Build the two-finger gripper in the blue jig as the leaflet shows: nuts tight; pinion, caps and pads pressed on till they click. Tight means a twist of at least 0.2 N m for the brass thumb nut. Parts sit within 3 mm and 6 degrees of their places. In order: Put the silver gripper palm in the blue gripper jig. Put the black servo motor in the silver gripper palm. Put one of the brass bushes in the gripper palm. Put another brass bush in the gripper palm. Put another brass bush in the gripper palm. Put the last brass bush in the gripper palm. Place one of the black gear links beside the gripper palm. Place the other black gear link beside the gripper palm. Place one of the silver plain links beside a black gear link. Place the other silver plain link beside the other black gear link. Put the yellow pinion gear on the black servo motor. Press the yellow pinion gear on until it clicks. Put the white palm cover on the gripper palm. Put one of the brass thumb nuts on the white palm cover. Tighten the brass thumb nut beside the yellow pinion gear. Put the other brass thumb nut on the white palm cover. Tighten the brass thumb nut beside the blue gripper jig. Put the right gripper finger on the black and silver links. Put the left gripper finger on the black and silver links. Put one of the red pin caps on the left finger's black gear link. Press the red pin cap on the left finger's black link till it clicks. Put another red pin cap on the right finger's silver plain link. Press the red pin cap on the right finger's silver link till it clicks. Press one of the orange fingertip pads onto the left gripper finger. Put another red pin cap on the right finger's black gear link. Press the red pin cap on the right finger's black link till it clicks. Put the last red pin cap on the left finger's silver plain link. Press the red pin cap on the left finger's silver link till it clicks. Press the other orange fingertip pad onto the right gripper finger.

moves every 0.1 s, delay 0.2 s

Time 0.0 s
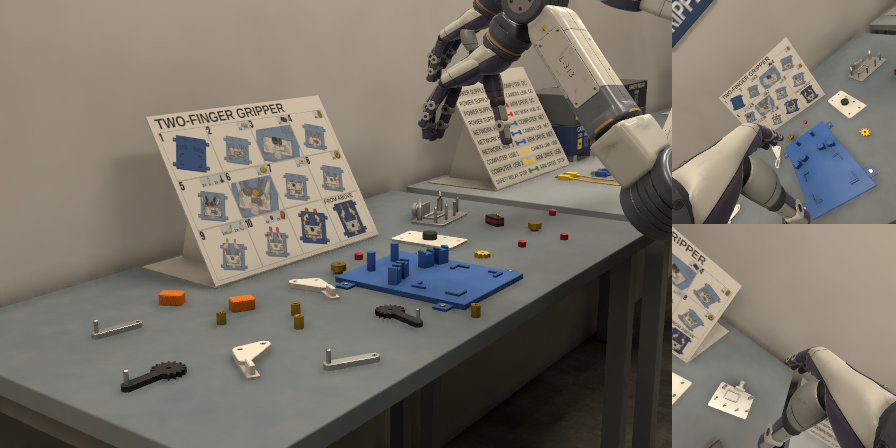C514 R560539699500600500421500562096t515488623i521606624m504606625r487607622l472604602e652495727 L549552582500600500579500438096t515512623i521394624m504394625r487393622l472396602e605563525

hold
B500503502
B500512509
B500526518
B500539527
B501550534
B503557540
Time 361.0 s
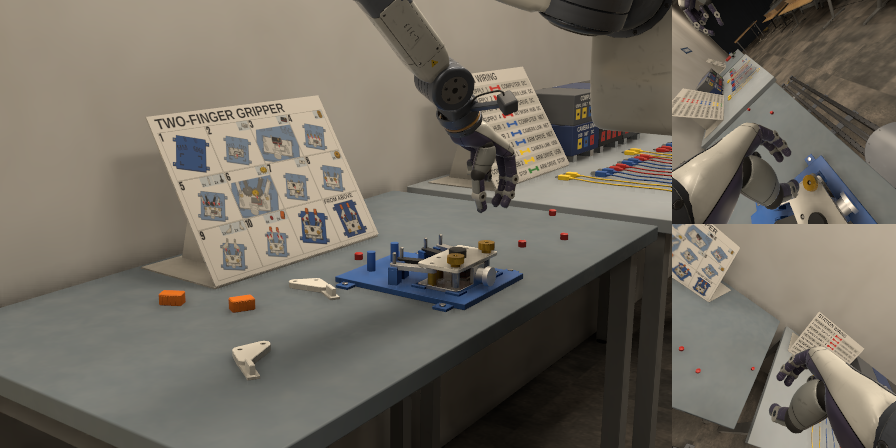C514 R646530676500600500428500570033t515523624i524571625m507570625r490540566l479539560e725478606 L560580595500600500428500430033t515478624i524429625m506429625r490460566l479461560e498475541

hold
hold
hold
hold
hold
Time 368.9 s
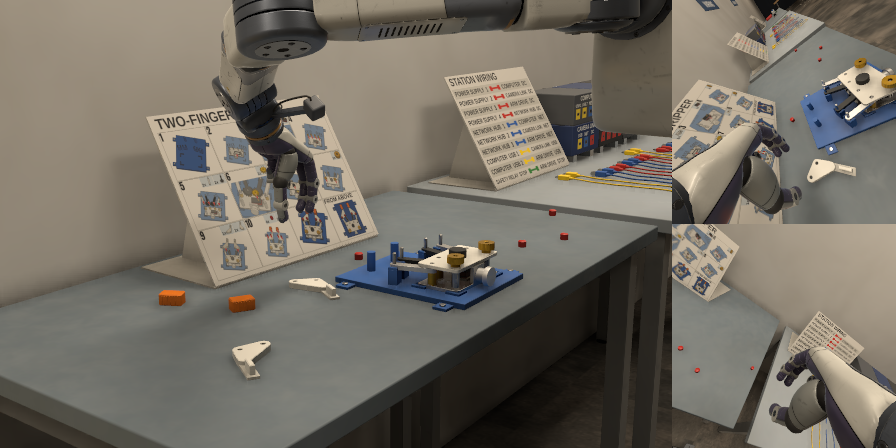C514 R646530677500600500428500570033t515523624i524571625m507570625r490540566l479539560e725478606 L482580586500600501455501411052t515487624i524420625m506419625r490460566l479461560e484504491

L500534500e501513510
L500531499e501514508
L500523500e501513507
L500515500e501508504
L500507500e501505501
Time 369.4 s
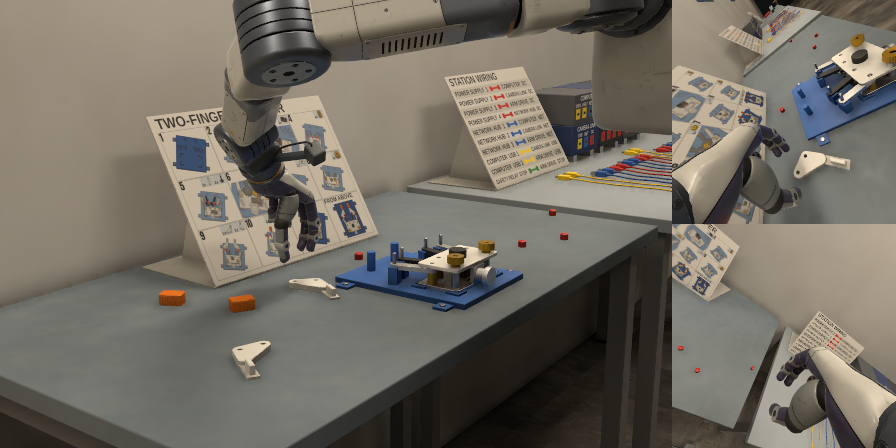C514 R646530677500600500428500570033t515523624i524571625m507570625r490540566l479539560e725478606 L482597586500600500455500411052t515487624i524420625m506419625r490460566l479461560e485511495

hold
hold
hold
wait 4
L504503501
L508506502
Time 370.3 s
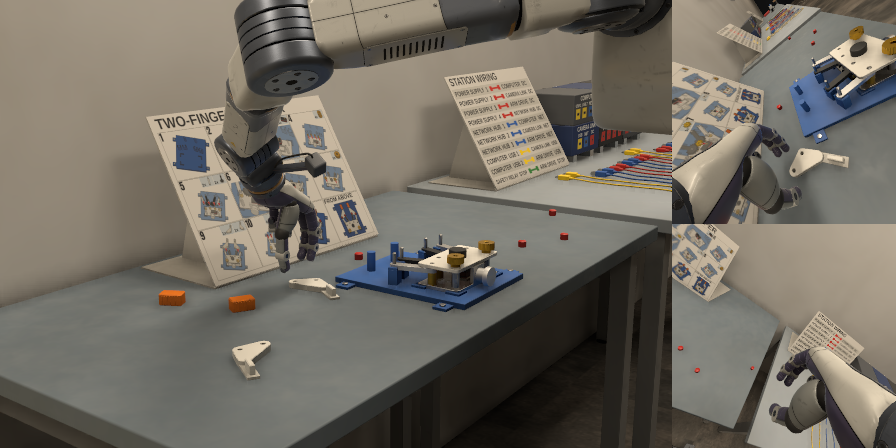C514 R646530677500600500428500570033t515523624i524571625m507570625r490540566l479539560e725478606 L482600586500600501455501411052t515487624i524420625m506419625r490460566l479461560e485514496

L512508502
L511508503
L511508503
L511508502
L507509501
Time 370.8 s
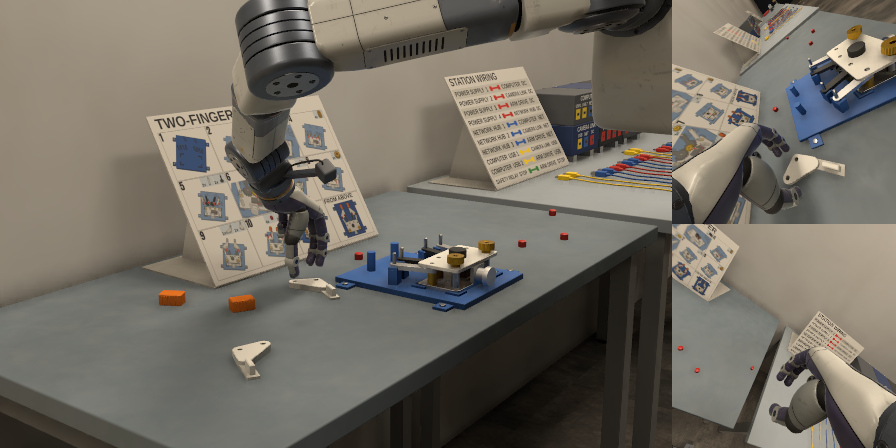C514 R646530677500600500428500570033t515523624i524571625m507570625r490540566l479539560e725478606 L486603587500600501455501411052t515487624i524420625m506419625r490460566l479461560e485515497

L503511500
L500511500
L500509500
L500506501
hold
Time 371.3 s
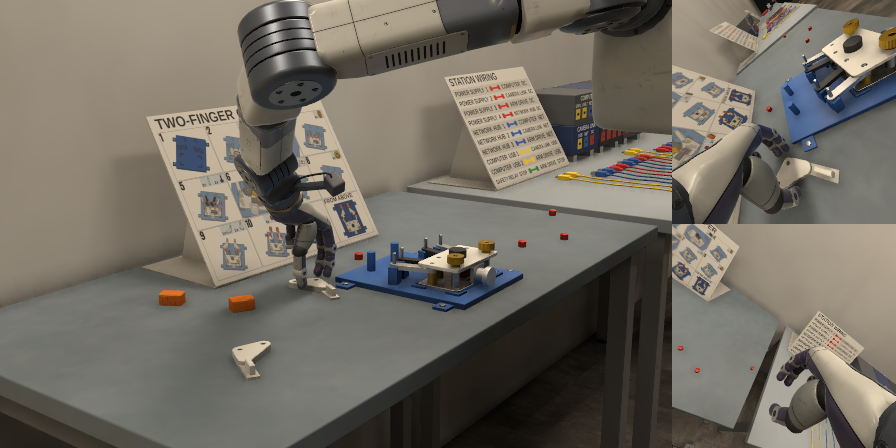C514 R646530677500600500428500570033t515523624i524571625m507570625r490540566l479539560e725478606 L489608587500600500455500411052t515487624i524420625m506419625r490460566l479461560e486517498

L500502500
hold
hold
hold
Lt500494500i500505500m500505500
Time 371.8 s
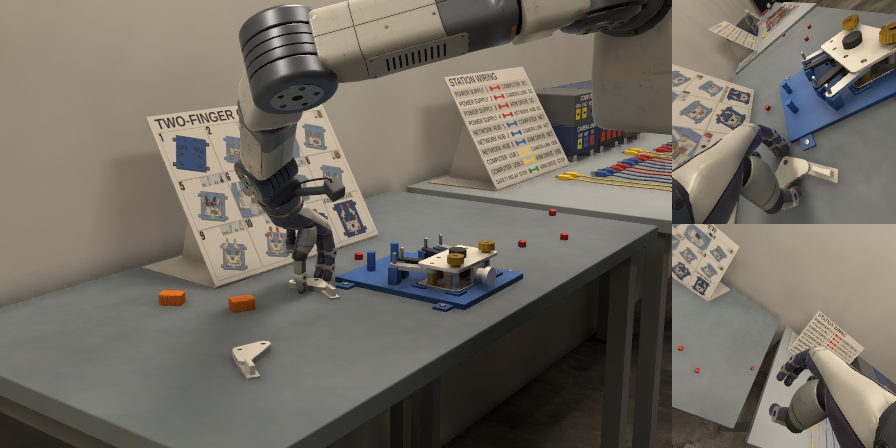C514 R646530677500600500428500570033t515523624i524571625m507570625r490540566l479539560e725478606 L488609588500600501455501411052t515487624i524420625m506419625r490460566l479461560e486519498

hold
Lt500495500i500505500m500505500
Lt500496500i500505500m500505500
Lt500496500i500505500m500505500
Li500505500m500505500
Lt500496500i500505500m500505500
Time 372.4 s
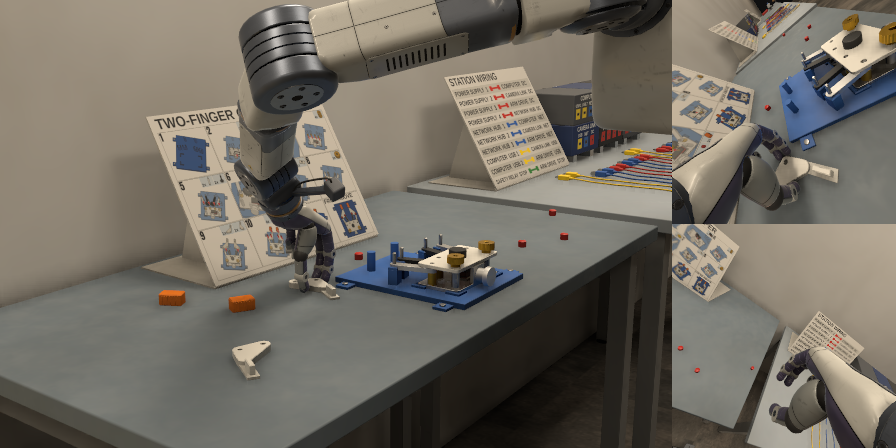C514 R646530677500600500428500570033t515523624i524571625m507570625r490540566l479539560e725478606 L489609587500600501455501411039t515480624i524426625m506426625r490460566l479461560e486519498

Lt500501500i500500499m500505500
Lt500496499i500502499m500501499
Lt500492498i499503499m500501499r500500497l500500498
Lt500494499i500502500m500499499l501500497
Lm500501500r500500497
Li500503500m500502500r500500497l501499498
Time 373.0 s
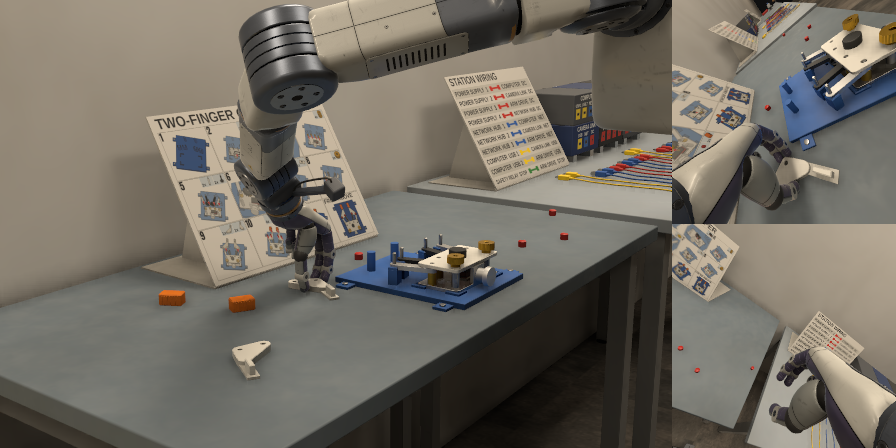C514 R646530677500600500428500570033t515523624i524571625m507570625r490540566l479539560e725478606 L488609587500600501455501411034t515479624i524430625m506430625r490460565l479461559e486518498

Lr500499498l500499498
hold
Lr500499499l500499499
L500500500m500502499
L500498500i499503499r500499499l500500499
L500496500t501495499l500500499
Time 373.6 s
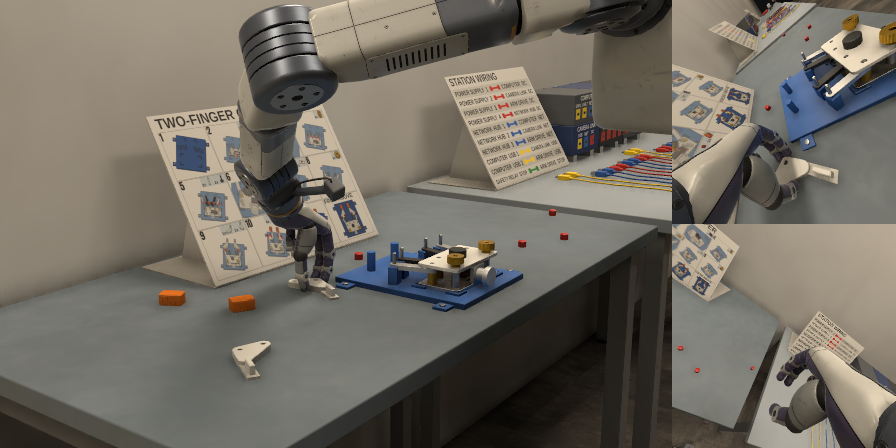C514 R646530677500600500428500570033t515523624i524571625m507570625r490540566l479539560e725478606 L489609588500600501455501411034t515478624i524430625m506430625r490459561l479460555e486519498

L500492500
L500485500r499500499
L501473501500502500500e496481498
L505464503500508500500r500500499e496479499
L510459505499516500500t500494500
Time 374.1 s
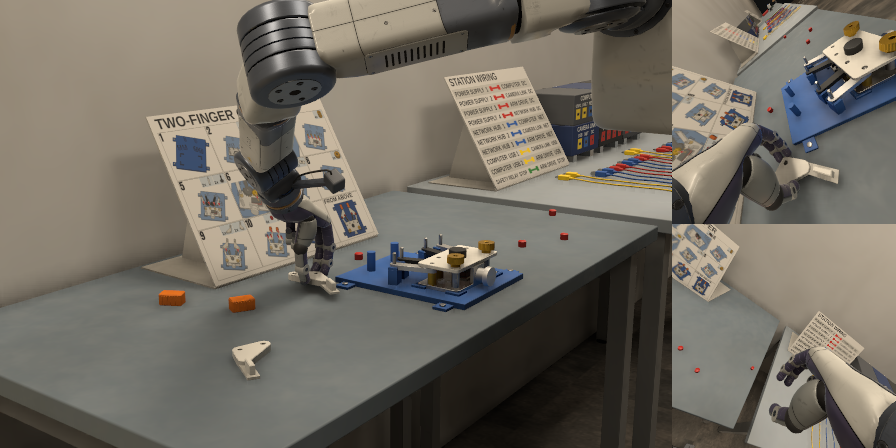C514 R646530677500600500428500570033t515523624i524571625m507570625r490540566l479539560e725478606 L489605588500600501455501411033t515478624i524430625m506430625r490458559l479460554e486517498

L516465507499524500500i500504500l500500499
L520475509500531500500m500502499
L522487510500536500500t501494499r500500499
L523495511500538500500e503506536
L523498511499538500500e505505541
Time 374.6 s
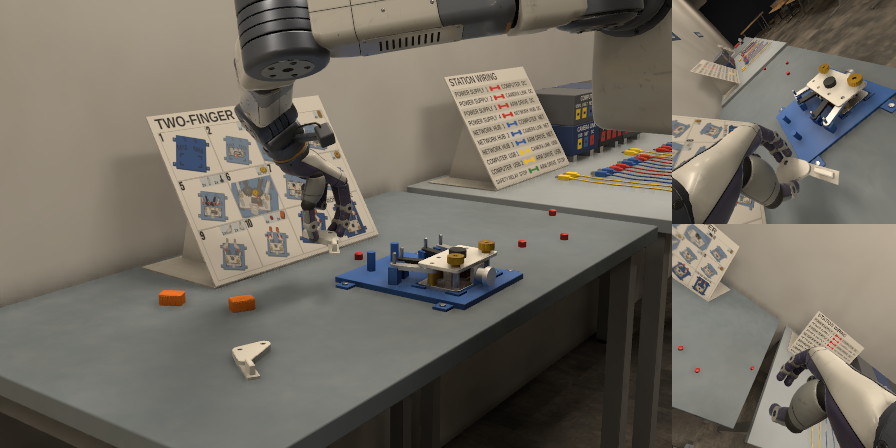C514 R646530677500600500428500570033t515523624i524571625m507570625r490540566l479539560e725478606 L495589590500600501427500432033t515478625i524430626m506430625r490458559l478460553e484510500

L523500511499537500500e507504542
L524500511499537500500e509504543
L524500511500538500500e511503544
L523500511500537500500e513502543
L523500511500537500500e516502544
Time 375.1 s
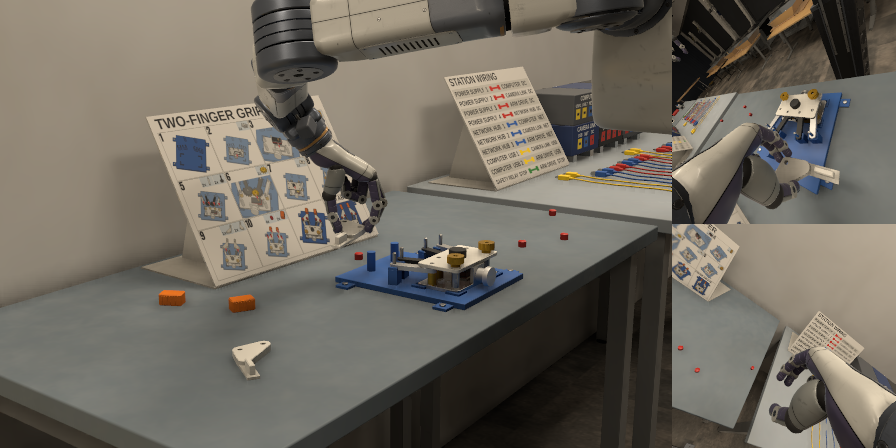C514 R646530677500600500428500570033t515523624i524571625m507570625r490540566l479539560e725477606 L505589595500600500402500482033t515478625i524430626m506430625r490458558l478460553e487513519

L523500510499537500500e518501543
L523500510499537500500e520500542
L524500510499537500500e521498539
L524500511500537500500
L523500511500538500500
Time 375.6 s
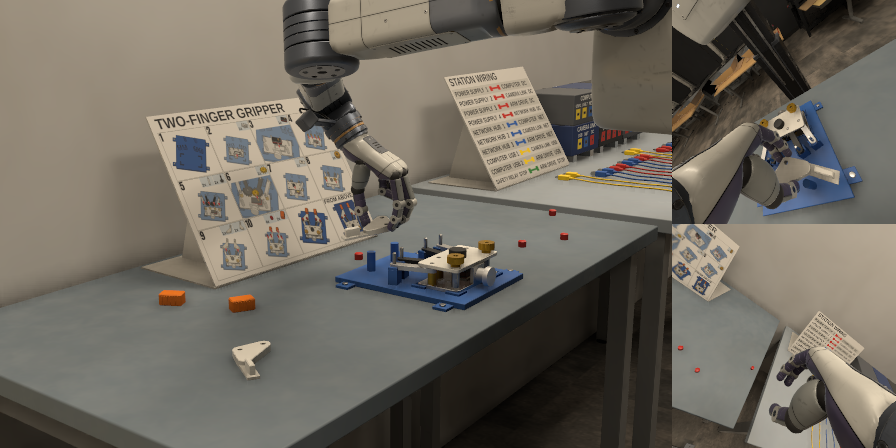C514 R646530677500600500428500570033t515523624i524571625m507570625r490540566l479539560e725477606 L517589600500600500413500549033t515478625i524430626m506430625r490458558l478460553e494514539

L523500511500538501500
L523500511500537501500e525496531
L523501511500536500500e525495529
L521504509500533500500e523497525
L518509507500528500500e520504519
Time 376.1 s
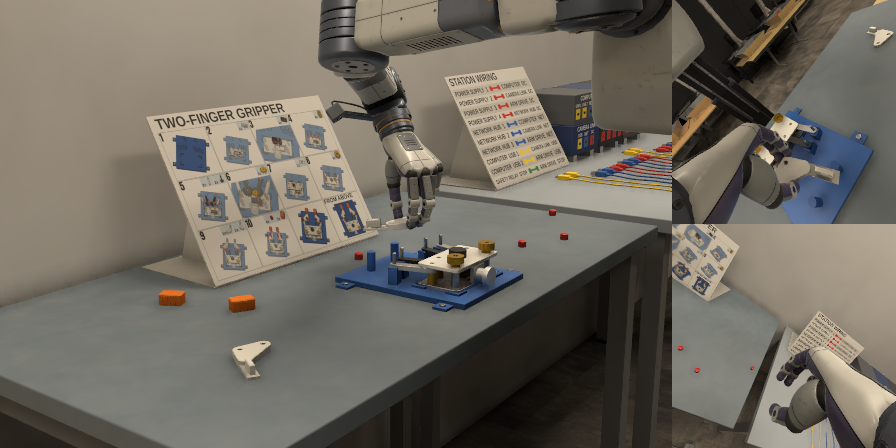C514 R646530677500600500428500570033t515523624i524571625m507570625r490540566l479539560e725478606 L529589606500600500458500591033t515478625i524430626m506430625r490458558l478460553e506513555

L512510505500519501500e515509512
L506508503500510500500e508511504
L502504501500504500500e503509500
Le501504500
hold
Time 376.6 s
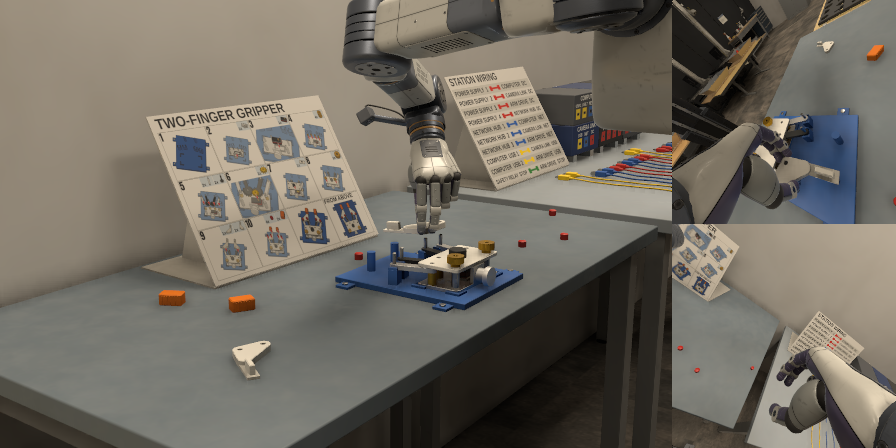C514 R646530677500600500428500570033t515523624i524571625m507570625r490540566l479539560e725478606 L535592609500600500492500600033t515478625i524430626m506430625r490458558l478460553e514515563

hold
Li499504499m500501501
hold
hold
hold
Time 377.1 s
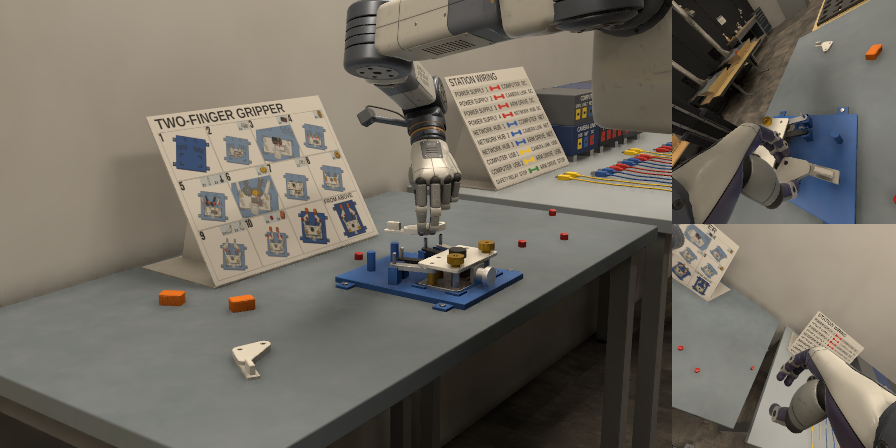C514 R646530677500600500428500570033t515523624i524571625m507570625r490540566l479539560e725477606 L535592609500600500492500600033t515478625i524430626m506429626r490458558l478460553e514516563

L501501500t500496499i499503499r500500501l501500501
L501501499500499500500
L501502499m500501499
L500503500r500500501l500500501e500507498
L500504500e501510499
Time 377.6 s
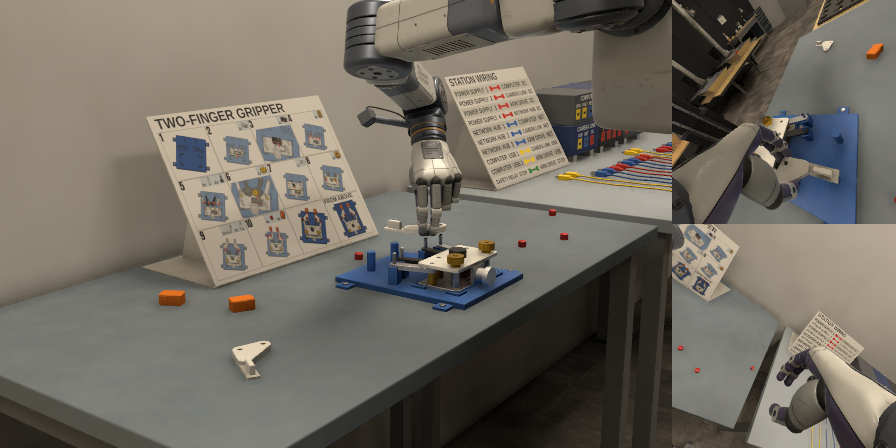C514 R646530677500600500428500570033t515523624i524571625m507570625r490540566l479539560e725477606 L535593608500600500492500600034t515479624i523430625m506430626r490458559l479460554e514516563

L500504500e501510498
L500504500e501507499
L500505500
L500505500
L500505500
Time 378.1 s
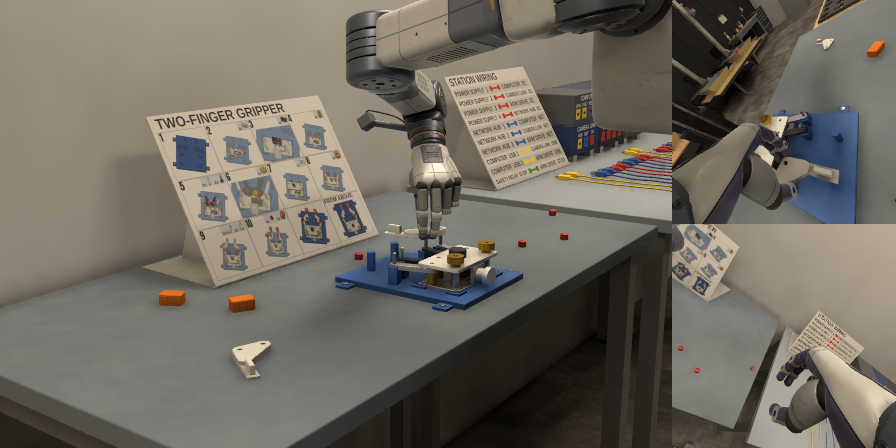C514 R646530677500600500428500570033t515523624i524571625m507570625r490540566l479539560e725478606 L535594608500600500491500600034t515479624i523430625m506430625r490458560l478460554e515519562

L501505500
L501505500e502507499
L500504500e502509499
L500504500e501509497
L500504500
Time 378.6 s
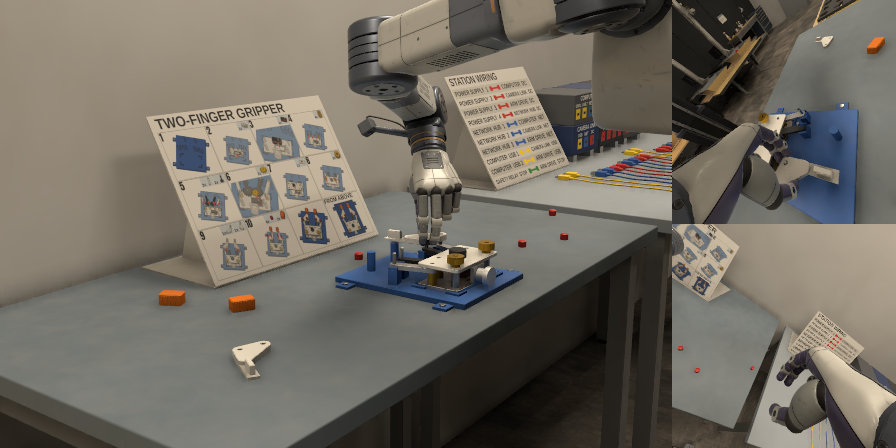C514 R646530677500600500428500570033t515523624i524571625m507570625r490540566l479539560e725478606 L535597608500600500491500600034t515478624i523430625m506430625r490458560l478460554e515521562

L500504500
hold
L500501500
hold
hold
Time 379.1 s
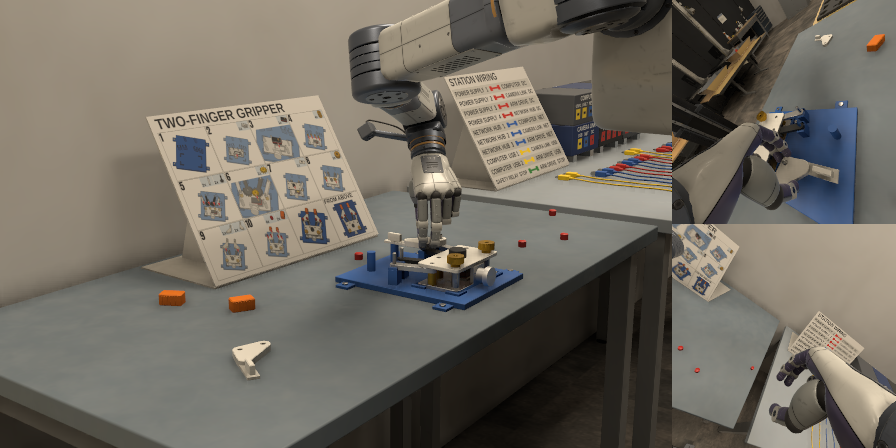C514 R646530677500600500428500570033t515523624i524571625m507570625r490540566l479539560e725478606 L535598608500600500491500600034t515478624i523430625m506429625r490458560l478460554e516524562

Lt500498500i500501500
Lt500499500i500499500m500500501
Lt500502500i500498500m500498500
Lt500504500i500496500m500495500
Lt500504500i500496500
Li500496500m500496500r500501502l500500501
Lt500501500r500500502l500500502
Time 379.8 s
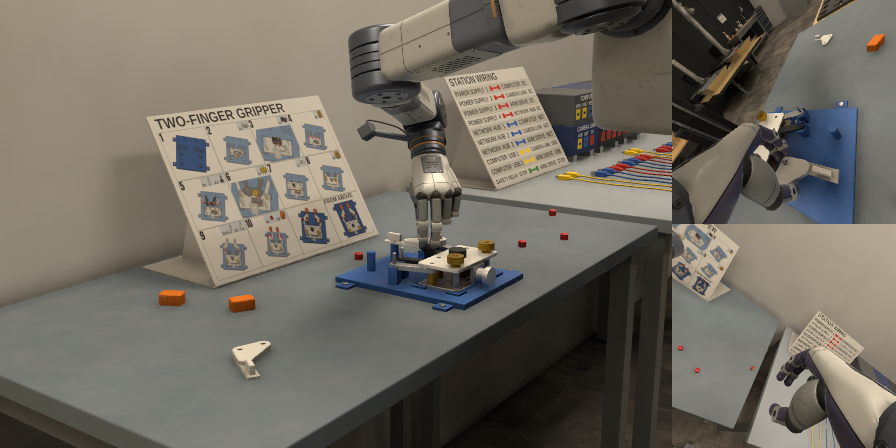C514 R646530677500600500428500570033t515523624i524571625m507570625r490540566l479539560e725478606 L535598608500600500491500600038t515481624i524427625m506427625r490458560l478460554e516524562

Lr500500502l500500503
Lr500500502l500500502
Ll500500502
Lr500500502
L500499500
L500496500r500500502l501501501
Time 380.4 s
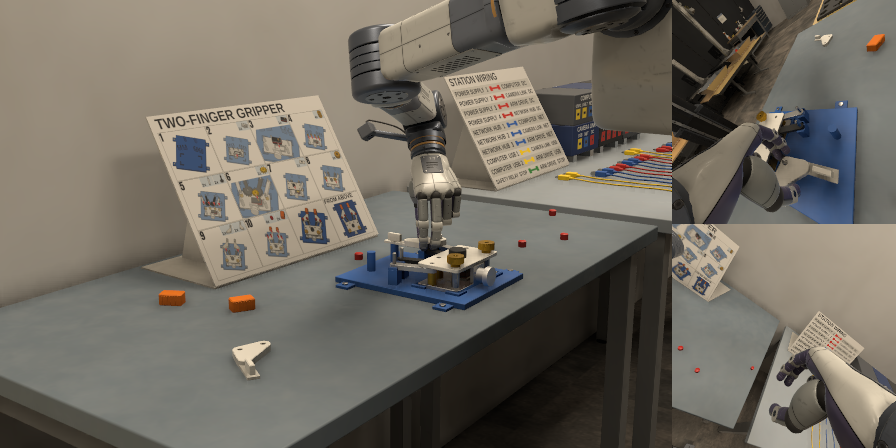C514 R646530677500600500428500570033t515523624i524571625m507570625r490540566l479539560e725478606 L535598608500600500491500600045t515483624i524424625m506423626r490459563l478460558e516524562

L500493500r500501501
L500485500r500501501
L500474500
L500465500e491472502
L500462500e491469501
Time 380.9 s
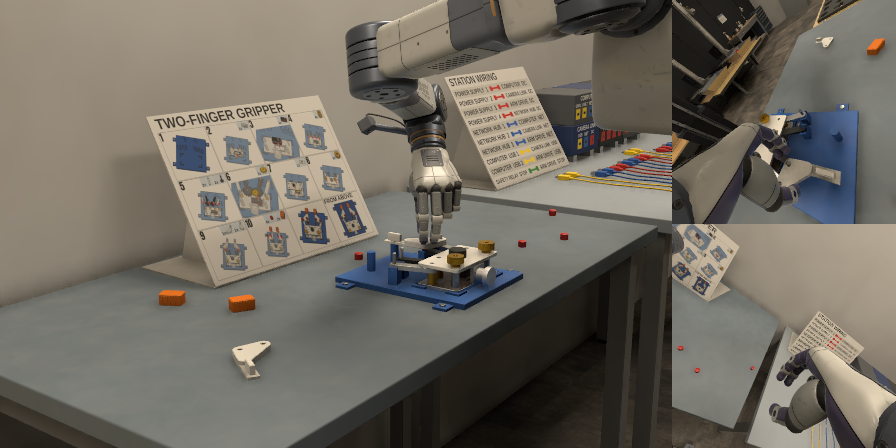C514 R646530677500600500428500570033t515523624i524571625m507570625r490540566l479539560e725478606 L535596608500600500491500600045t515483624i524424625m506423626r490460566l479461559e515523561

L500467500
L500479500
L500490500
hold
hold
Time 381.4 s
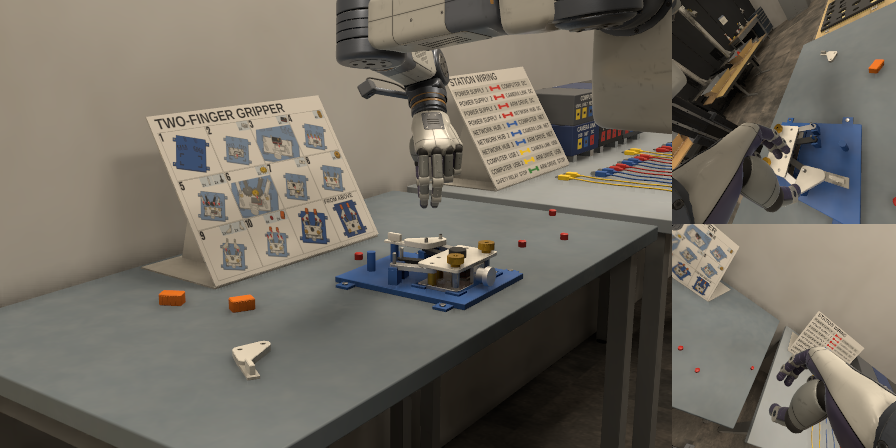C514 R646530677500600500428500570033t515523624i524571625m507570625r490540566l479539560e725477606 L535580608500600500491500600045t515483624i524424625m506423626r490460566l479461559e511512561

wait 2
L499501500
L496501499501498502500
L492502497501495504500
L487503495502492505500
L483505494502489507500
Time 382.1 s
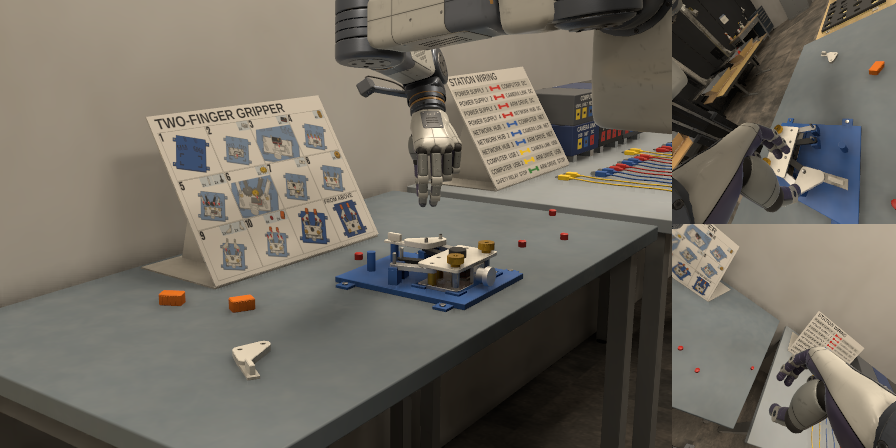C514 R646530677500600500428500570033t515523624i524571625m507570625r490540566l479539560e725477606 L535580608499600500491500600045t515483624i524424625m506423626r490460566l479461559e511512561

L479506492503486509500
L474507490504483511500
L470508487505480512500
L468509485505477513500e481504475
L465509481505474515500e480506471
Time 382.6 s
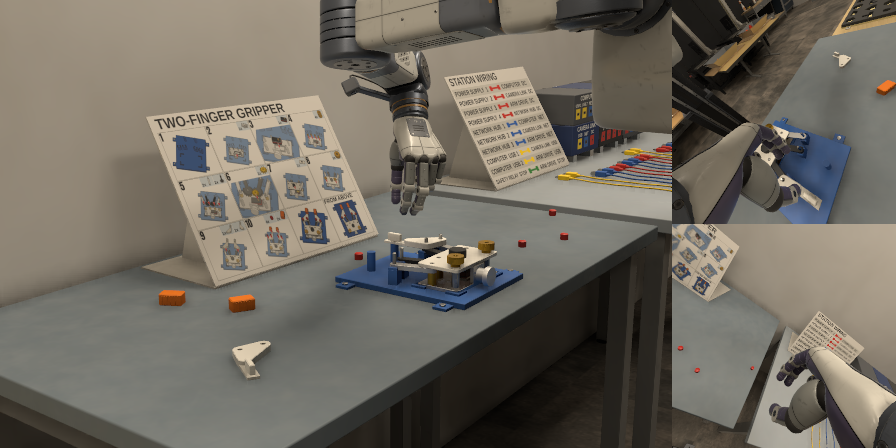C514 R646530677500600500428500570033t515523624i524571625m507570625r490540566l479539560e725477606 L524582605484599504469492595045t515483624i524424625m506423626r490460566l479461559e506512556

L463509478506472516500
L461509475507470517500
L460509472507467517500
L460509469508465517500
L460509466508463517500
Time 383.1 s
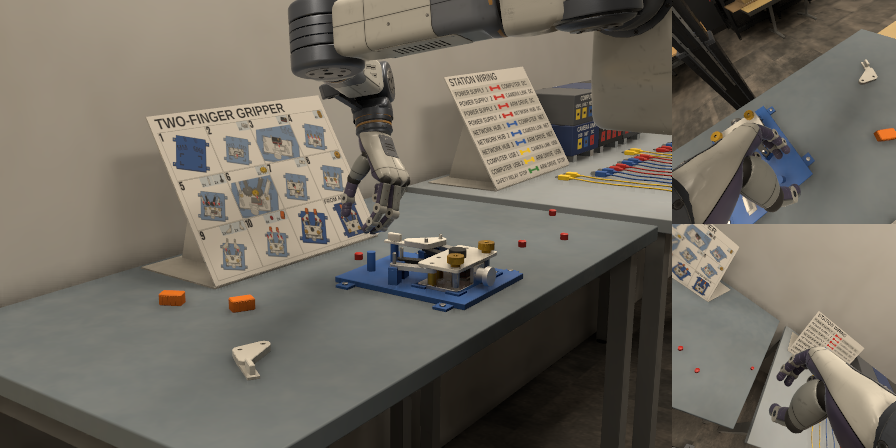C514 R646530677500600500428500570033t515523624i524571625m507570625r490540566l479539560e725478606 L506587594458591500435470570045t515483624i524424625m506423626r490460566l479461559e496514542

L462508462509461517500
L463507459509459517500
L465507457510457517500
L467506456511456517500
L470505455512455516500
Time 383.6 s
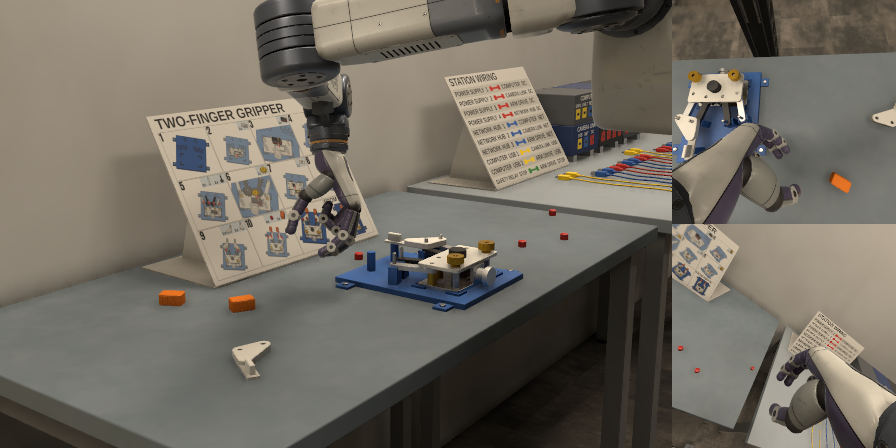C514 R646530677500600500428500570033t515523624i524571625m507570625r490540566l479539560e725478606 L486590576441577478419443515045t515483624i524424625m506423626r490460566l479461559e488514521

L473504455513456515500
L475503454514456514500e500493444
L478502455514456513500
L481499456515456511500
L484498457516457510500
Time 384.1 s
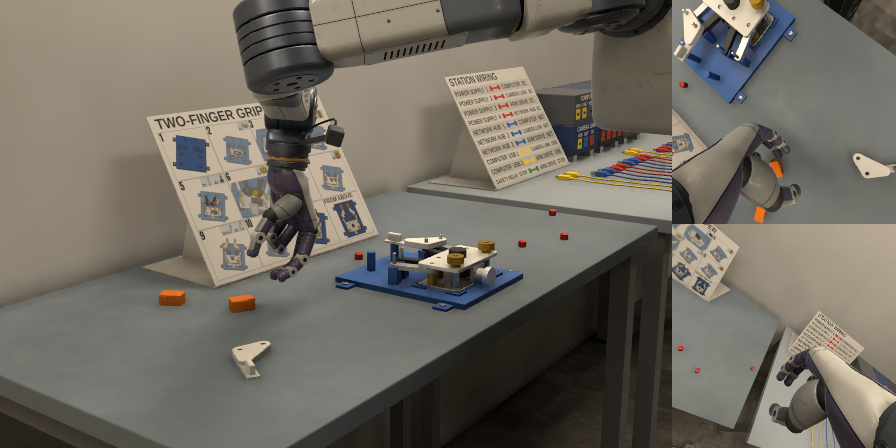C514 R646530677500600500428500570033t515523624i524571625m507570625r490540566l479539560e725478606 L473592553449571450451429449045t515483624i524424625m506423626r490460566l479461559e485513494

L486496459517458510500e514489447
L489495462517459509500e516486451
L490492464518461508500
L492491466518463507500
L494490469518465506500
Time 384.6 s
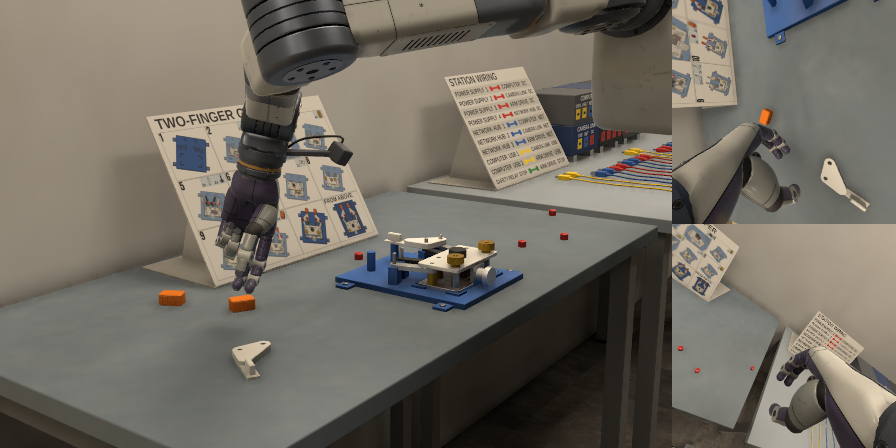C514 R646530677500600500428500570033t515523624i524571625m507570625r490540566l479539560e725478606 L467591533476580444512445417045t515483624i524424625m506423626r490460566l479461559e491509468

L496488472518467505500
L497487474517470505500
L498486476517473504500
L499486478516475503500
L500485481516477503500
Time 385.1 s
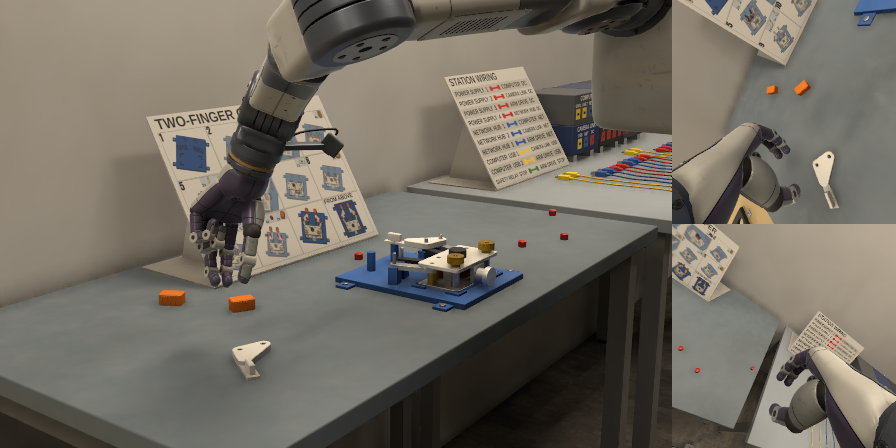C514 R646530677500600500428500570033t515523624i524571625m507570625r490540566l479539560e725477606 L465586520495592462561473425045t515483624i524424625m506423626r490460566l479461559e502503447

L501486484515479502500
L502487485514482502500
L502488487512484501500
L502489489510487501500
L501490492509489501500
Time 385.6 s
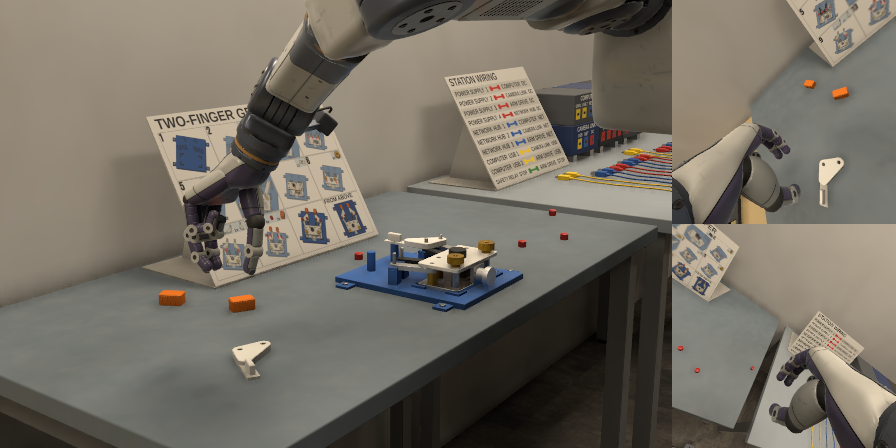C514 R646530677500600500428500570033t515523624i524571625m507570625r490540566l479539560e725477606 L466579512500599486584493447045t515483624i524424625m506423626r490460566l479461559e513497435

L501492493507491501500
L501494495505493500500
L501496497503496500500
L501498499502498500500
hold
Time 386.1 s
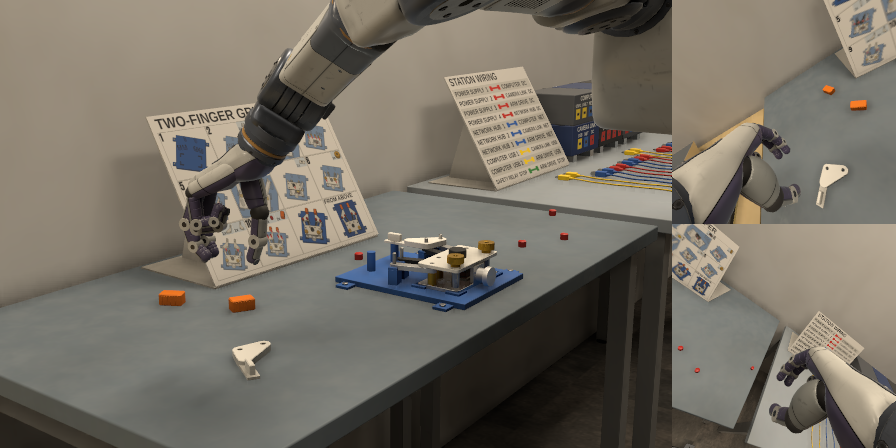C514 R646530677500600500428500570033t515523624i524571625m507570625r490540566l479539560e725477606 L466575509500600499592499461045t515483624i524424625m506423626r490460566l479461559e520494430

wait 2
L499500499t500504500i500496500m500496500
hold
L499503499
L500508500
L500516500
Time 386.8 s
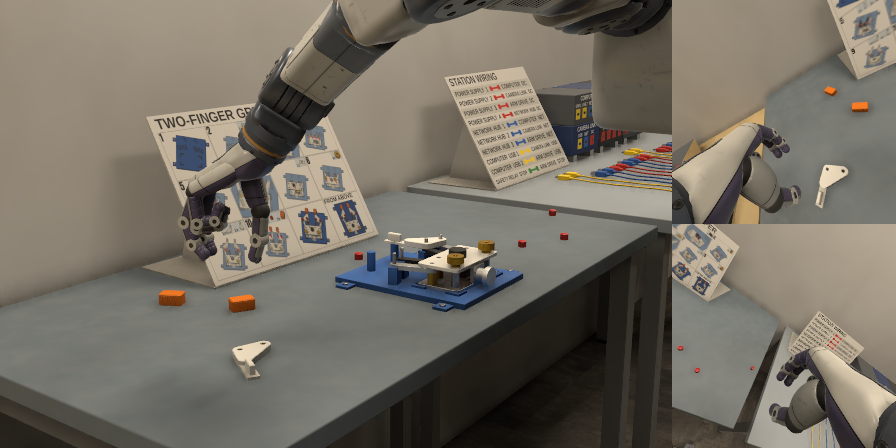C514 R646530677500600500428500570033t515523624i524571625m507570625r490540566l479539560e725477606 L466575509500600500592500462051t515486624i524421625m506420626r490460566l479461559e521493429

L500524500
L500530500
L500533500
L500534500
L500534500
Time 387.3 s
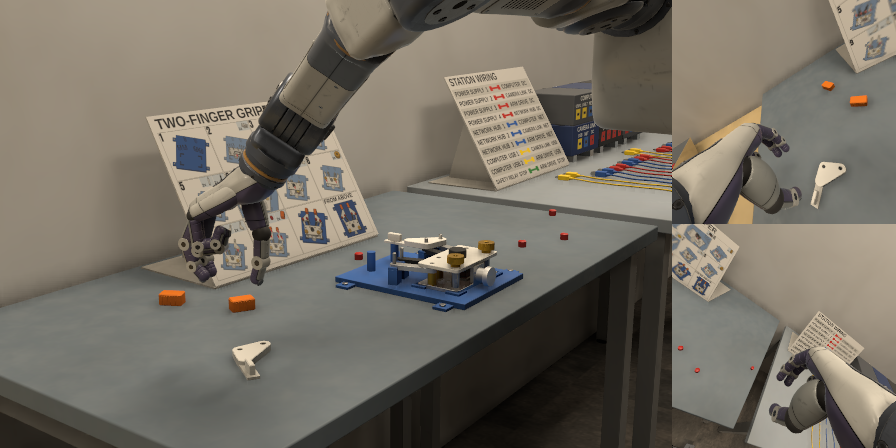C514 R646530677500600500428500570033t515523624i524571625m507570625r490540566l479539560e725477606 L466583509500600500592500462052t515487624i524420625m506419626r490460566l479461559e518495432

L501530500
L500523500
L500515500
L500508500
L500502500500500501500
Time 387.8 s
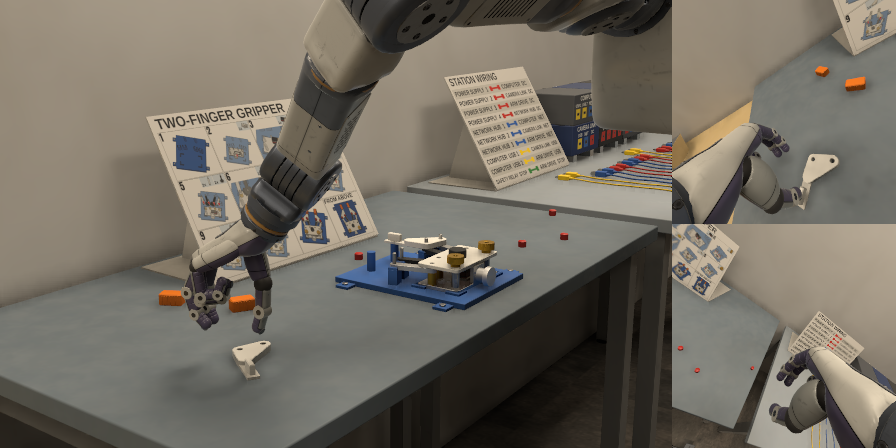C514 R646530677500600500428500570033t515523624i524571625m507570625r490540566l479539560e725477606 L466598508500600500592500462052t515487624i524420625m506419626r490460566l479461559e511499437

L500500500
hold
hold
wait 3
L502503505
L504506510
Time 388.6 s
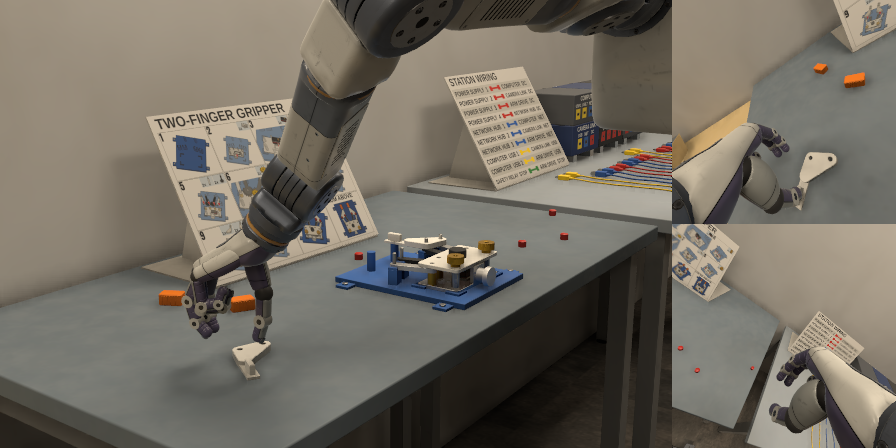C514 R646530677500600500428500570033t515523624i524571625m507570625r490540566l479539560e725477606 L466600509500600500592500462052t515487624i524420625m506419626r490460566l479461559e510499438

L505508513
L505508512
L505508512
L505508511
L504509508
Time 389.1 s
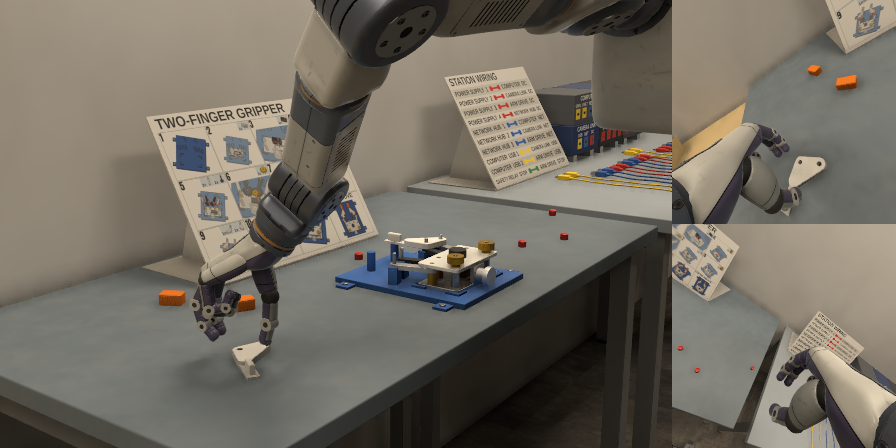C514 R646530677500600500428500570033t515523624i524571625m507570625r490540566l479539560e725477606 L468603513500600500592500462052t515487624i524420625m506419626r490460566l479461559e507502441

L502510504
L500510501
L499509500
L500507500
L500504500
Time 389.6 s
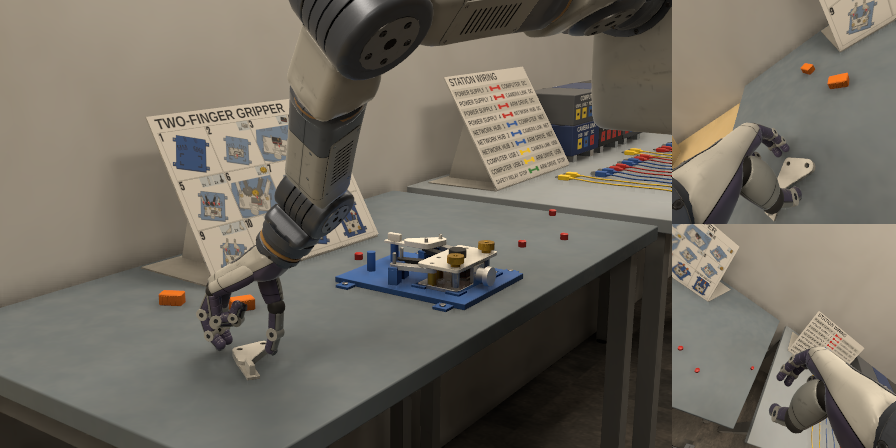C514 R646530677500600500428500570033t515523624i524571625m507570625r490540566l479539560e725477606 L469607516500600500592500462052t515487624i524420625m506419626r490460566l479461559e504504444

L500502500
hold
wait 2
Lt500494500i500505500m500505500
hold
Lt500494500i500505500m500505500
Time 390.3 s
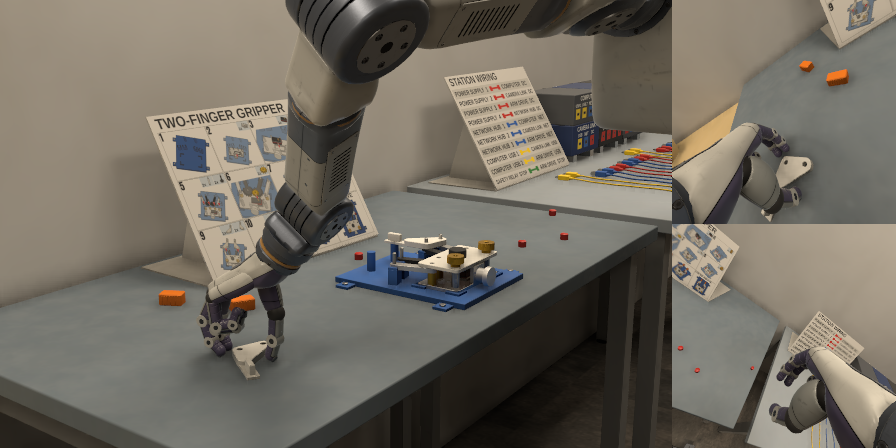C514 R646530677500600500428500570033t515523624i524571625m507570625r490540566l479539560e725477606 L469609516500600500592500462052t515487624i524420625m506419626r490460566l479461559e504505445

Lt500496500i500505500m500505500
Lt500496500i500505500m500505500
Lt500496500i500505500m500506500
Lt500496500i500505500m500506500
Lt500501500i500500499m500503500
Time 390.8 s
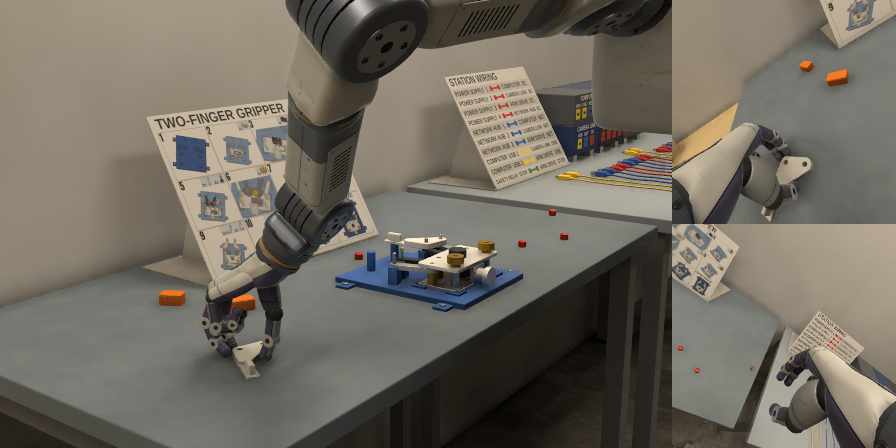C514 R646530677500600500428500570033t515523624i524571625m507570625r490540566l479539560e725477606 L469609516500600500592500462037t515479624i524428625m506428626r490460566l479461559e504505445

Lt501495499i500502499m500501499
Lt501491498i500503499m500502498r500500497l500500498
Lt500494499i500502500m500501499
Lm500502499r500500497l500500497
Li499503500r500500497
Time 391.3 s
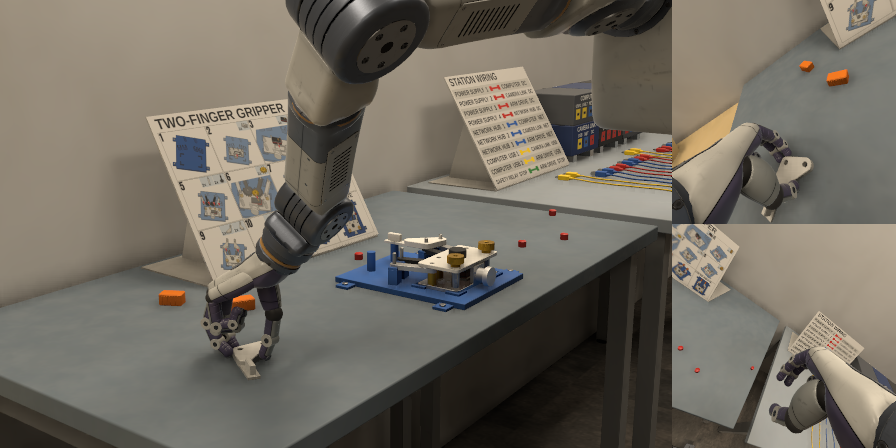C514 R646530677500600500428500570033t515523624i524571625m507570625r490540566l479539560e725477606 L469609516500600500592500462033t515478624i524429625m506430625r490460564l479461558e504505445

Ll500499498
hold
Lt501495499r499499499
L500499500l500500499
L500497500t501494499m500503499
L500494500t500494499r500499499
